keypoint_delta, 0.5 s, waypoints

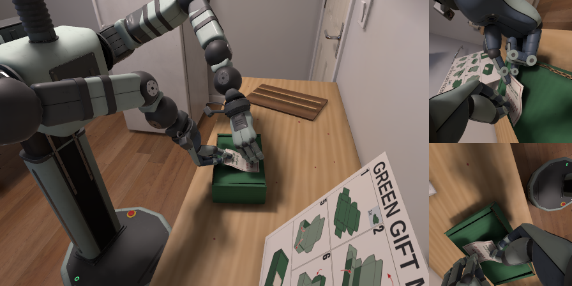R 15 438 521, 95 29 11, -30 95 9, 0, tips 13 33 105, 14 42 105, 5 38 55, -8 35 49. L 79 443 520, 44 90 -8, 9 5 100, 0, tips 12 -36 103, 19 -42 105, 4 -41 105, -10 -43 102. Base. Camera 1399, -2 60 80, 100 4 0

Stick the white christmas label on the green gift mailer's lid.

R500500500502496500499504501t501505498i501493497m500500500r500500500 L500509500t500499499i500502500m500501500r500500500 B500500500
